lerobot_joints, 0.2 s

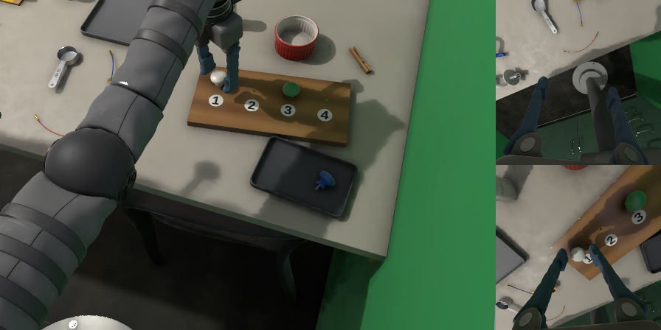R joints 71 -12 5 33 124 128 155, 722 -118 50, 3 -1 -100, -23 -97 1, 47. L joints 103 37 -86 119 -114 117 -155, 414 110 198, 0 0 -100, -33 -94 0, 124. Camera 275 -446 710, 41 24 -88, 51 -86 0
{"right_j1.pos": 71.1, "right_j2.pos": -12.3, "right_j3.pos": 4.6, "right_j4.pos": 32.7, "right_j5.pos": 124.5, "right_j6.pos": 128.5, "right_j7.pos": 155.3, "right_grip.pos": 38, "left_j1.pos": 103.3, "left_j2.pos": 36.6, "left_j3.pos": -86.2, "left_j4.pos": 118.5, "left_j5.pos": -114.2, "left_j6.pos": 117.0, "left_j7.pos": -155.4, "left_grip.pos": 100}

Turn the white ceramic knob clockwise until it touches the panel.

{"right_j1.pos": 73.4, "right_j2.pos": -11.7, "right_j3.pos": 4.1, "right_j4.pos": 28.1, "right_j5.pos": 127.6, "right_j6.pos": 126.7, "right_j7.pos": 130.5, "right_grip.pos": 38, "left_j1.pos": 103.3, "left_j2.pos": 36.6, "left_j3.pos": -86.1, "left_j4.pos": 118.4, "left_j5.pos": -114.2, "left_j6.pos": 117.0, "left_j7.pos": -155.5, "left_grip.pos": 100}
